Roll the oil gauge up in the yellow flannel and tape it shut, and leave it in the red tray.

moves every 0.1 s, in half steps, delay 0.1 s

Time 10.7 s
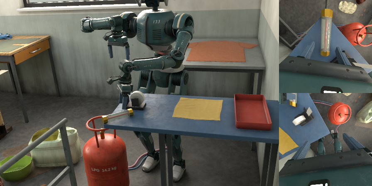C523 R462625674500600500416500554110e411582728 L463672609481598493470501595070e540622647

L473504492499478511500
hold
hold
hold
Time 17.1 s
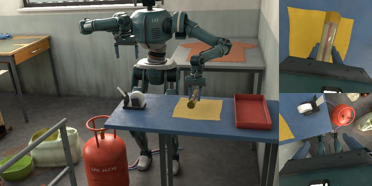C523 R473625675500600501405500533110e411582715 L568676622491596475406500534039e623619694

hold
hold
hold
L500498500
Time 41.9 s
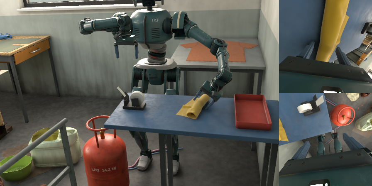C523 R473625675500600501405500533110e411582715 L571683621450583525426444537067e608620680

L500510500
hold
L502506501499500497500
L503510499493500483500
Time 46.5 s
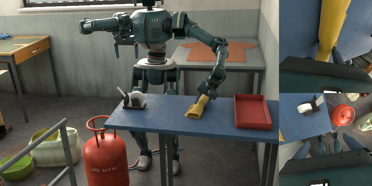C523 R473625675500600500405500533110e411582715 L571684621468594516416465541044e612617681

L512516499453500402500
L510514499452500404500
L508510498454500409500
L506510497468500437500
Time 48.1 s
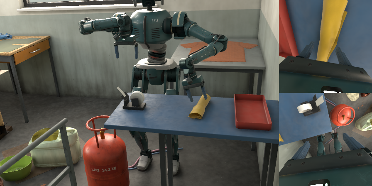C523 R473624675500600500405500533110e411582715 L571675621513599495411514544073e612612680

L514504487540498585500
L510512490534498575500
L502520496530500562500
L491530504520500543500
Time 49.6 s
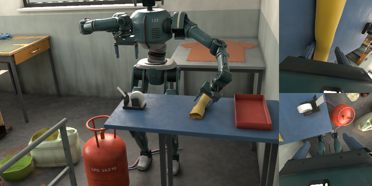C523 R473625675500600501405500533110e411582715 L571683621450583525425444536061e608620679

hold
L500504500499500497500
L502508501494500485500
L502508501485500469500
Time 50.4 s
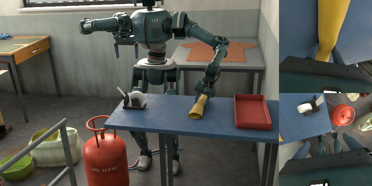C523 R473624675500600500405500533110e411582715 L571684621490599505411489544043e612614681

L510512499452500404500
L508512498454500409500
L505510498468500437500
L504510497486500472500
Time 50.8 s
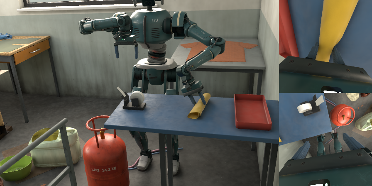C523 R473625675500600500405500533110e411582715 L572684620548585477424553538043e604617676

L507512499
hold
L504512500502500501529
L502508501
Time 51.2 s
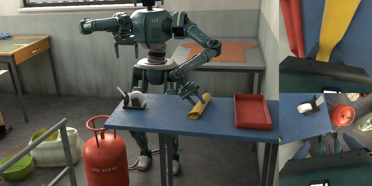C523 R473625675500600500405500533110e411582715 L572684620558576471432565534043e600618674

L497502505501500503500
L482490513504500509500
L466474520511502517500
L479464514522500539500e536470513
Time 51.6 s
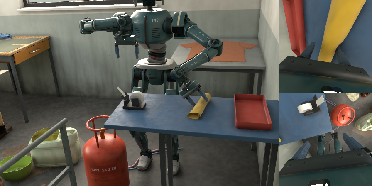C523 R473625675500600501405500533110e411582715 L571681621555579473429562535072e602617674

L504464500535500569500e567458532
L518480492545500588500
L520492488547500594500
L516502488541498588500
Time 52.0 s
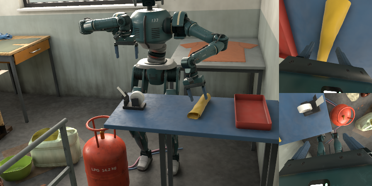C523 R473624675500600500405500533110e411582715 L571675621518598493412519544072e612611680

L512508491536498576500
L507516495532500567500
L493526501523500549500
L483534507514500528500
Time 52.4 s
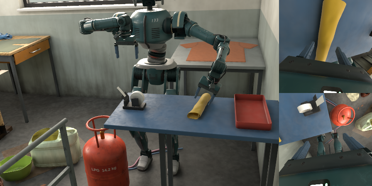C523 R473625675500600500405500533110e411582715 L573677620461590520419457540072e612615681

L485524508505500512500
L495510504
hold
hold
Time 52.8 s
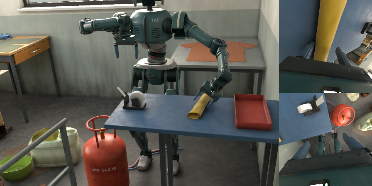C523 R473625675500600501405500533110e411582715 L571682621450583525426444537072e608619680

L500508500500500500462
L500514500
L500514500
L500510500
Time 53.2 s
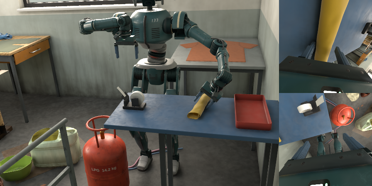C523 R473625675500600501405500533110e411582715 L571684621450583525426444537057e608620680

L498506499
L500504500499500497500
L502510501494500485500
L504510502486500467500
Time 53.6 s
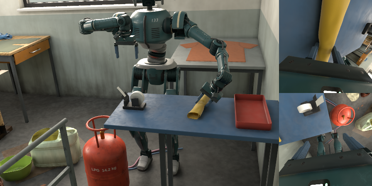C523 R473625675500600500405500533110e411582715 L571684621450583524425445537043e608620680

L506512501474500443500
L506514501465500426500e524468506
L508514502456500413500
L509512500452500404500
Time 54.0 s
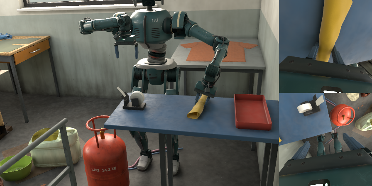C523 R473625675500600500405500533110e411582715 L571684621491599505411489544042e613614681

L508510498452500404500
L507508495456500410500
L506506497468500437500
L503506499485500474500
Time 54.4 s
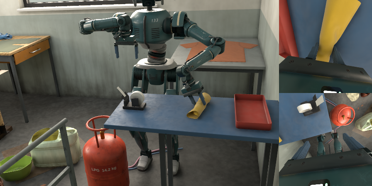C523 R473625675500600500405500533110e411582715 L572684620553581475428559536042e601618674

hold
hold
L505510498499500497500
L505510498499500497530
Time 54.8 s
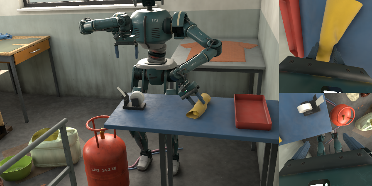C523 R473625675500600500405500533110e411582715 L572684620557577472431564534042e600618674

L504506500
L498504504
L483492511503500506500
L466476520509500514500
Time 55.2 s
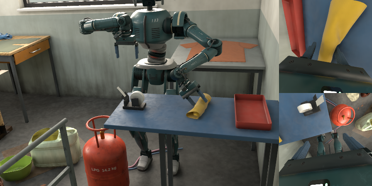C523 R473625675500600500405500533110e411582715 L573682619559576471432565533064e601617674

L475466513520500538500e533470511
L502464501535500566500
L517478493545500586500
L520490488546500591500
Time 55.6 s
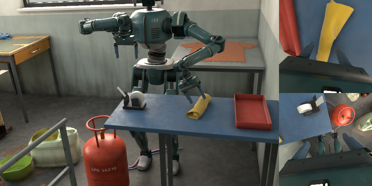C523 R473625675500600500406500533110e411582715 L569676622536592483418540541072e608612677

L516502488541498588500
L512510491537498579500
L506518494532500567500
L492528502523500546500
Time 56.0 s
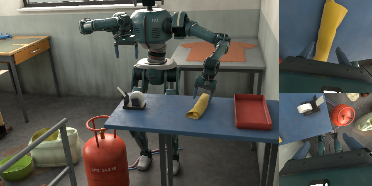C523 R473625675500600500405500533110e411582715 L573676620475596513414472542072e614613682

L485534508512500525500
L490522506504500509500
L497508501
hold
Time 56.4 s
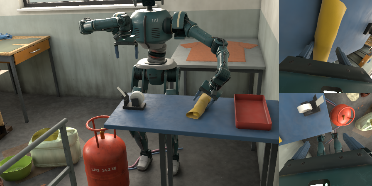C523 R473625675500600501405500533110e411582715 L571682621453585523423448537072e609618680

hold
L500508500500500500462
L500516500
L500516500
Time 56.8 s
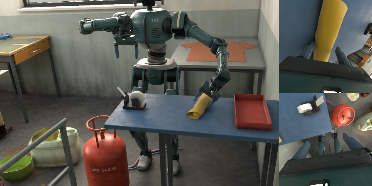C523 R473625675500600501405500533110e411582715 L571684621453585523423448537061e609619680

L500510500
hold
L502504501499500497500
L502506501493500487500
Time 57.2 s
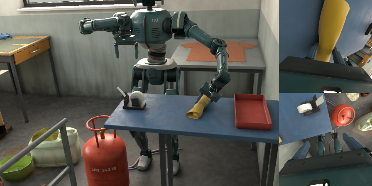C523 R473625675500600500405500533110e411582715 L571685621453585523423448538046e608619680

L502508501486500472500
L504510500473500445500e526470507
L507512499463500421500
L508512502458500409500
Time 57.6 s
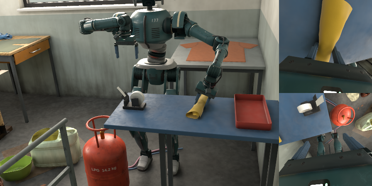C523 R473625675500600500405500533110e411582715 L571685620479597510413477543045e612616681

L509510500455500407500
L508508498456500413500
L508508498460498424500
L505508498476498453500
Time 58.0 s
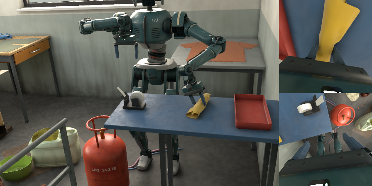C523 R473625675500600500405500533110e411582715 L572684620547585477424552538044e604616676

L504508500492500482500
hold
hold
L504504500499500497528
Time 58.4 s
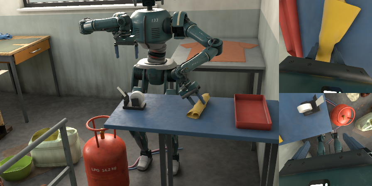C523 R473625675500600500405500533110e411582715 L572684620553581474428559536044e602617675

L498496504500500500500
L489472508506500510500
L477456513513500525500
L493456505528500554500
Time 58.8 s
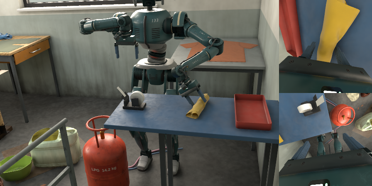C523 R473625675500600501405500533110e411582715 L570679621547586477423552538072e604615675

L511474497543500580500e566466538
L521494491547500594500
L516506488545500593500
L506526494533498570500
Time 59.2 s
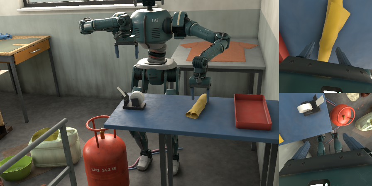C523 R473625675500600500405500533110e411582715 L572677621487599508411485544072e614611682

L494538499517498544500
L491532504507500520500
hold
hold
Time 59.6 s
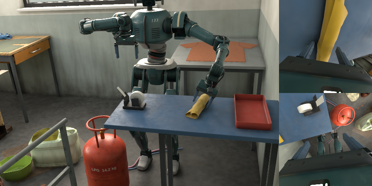C523 R473625675500600501405500533110e411582715 L571682621467593516417463541072e612615682

hold
L500510500501500498462
L500516500
L500516500
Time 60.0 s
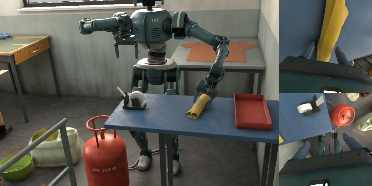C523 R473625675500600501405500533110e411582715 L571684621468593516416464541059e612616681

L500510500
hold
L502504501497500496500
L503506499491500484500
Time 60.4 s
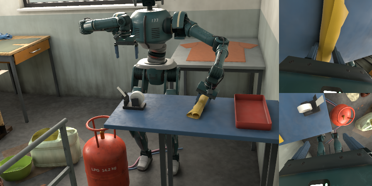C523 R473625675500600500405500533110e411582715 L571685621468594516416465541045e612616681

L503508499482500463500
L504510500471500436500
L508512502461500417500
L509512500460500419500
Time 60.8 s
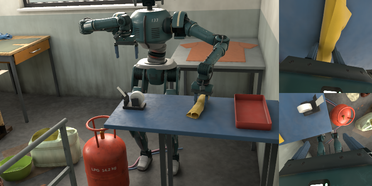C523 R473625675500600500405500533110e411582715 L571684621508600496411509544045e612614680

L508510498467500434500e462504473
L505508498482500463500
hold
hold
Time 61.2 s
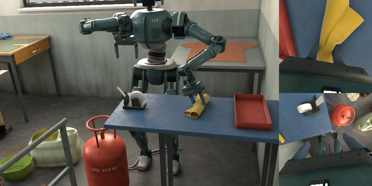C523 R473625675500600500405500533110e411582715 L572684620537591481419542540043e607614677

hold
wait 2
L502504501500500500530
L499494502502500501500
L493468505506500510500
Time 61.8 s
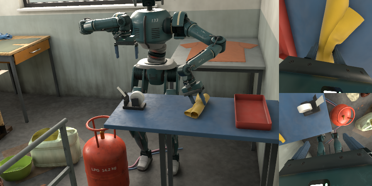C523 R473625675500600501405500533110e411582715 L572684620537591482419541541056e607614677

L487444507512500525500
L499454502528498554500
L515476494543500580500
L519496490544500587500
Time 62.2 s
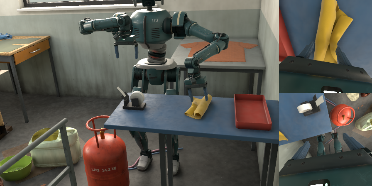C523 R473625675500600500405500533110e411582715 L572676621503600501410502544073e614610681

L513506489539500580500
L504516493532500567500
L489528503523500549500
L482536508513498530500
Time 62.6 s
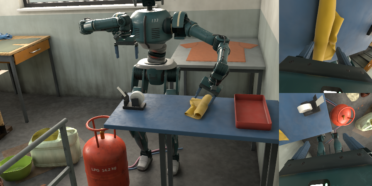C523 R473625675500600500405500533110e411582715 L573678620458588521421453539073e612614681

L487524507
L496508503501500503500
hold
hold
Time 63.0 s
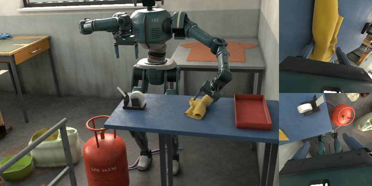C523 R473625675500600500405500533110e411582715 L571682621450583525426444537073e609618680

hold
L506488497500500500497
L512476495498500495500
L514470499488500475500
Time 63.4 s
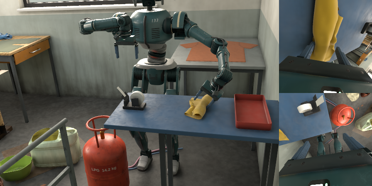C523 R473625675500600501405500533110e411582715 L572680620451584524425445537070e609617680

L515470506476500453500
L511478513468500433500e542452523
L503490520462500423500
L498506521460500419500
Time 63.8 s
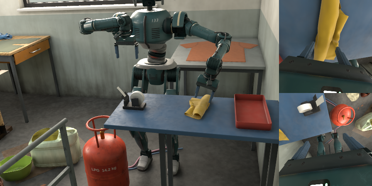C523 R473625675500600501405500533110e411582715 L575675622486599508411484543070e616611683

L499518518460500419500
L505528507467500439500
L513536498480500466500
L514530496491500486500
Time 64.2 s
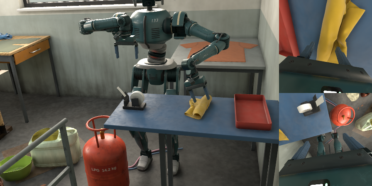C523 R473625675500600501405500533110e411582715 L575680625536591482418540540070e612612680

hold
hold
hold
L497506501500500500463
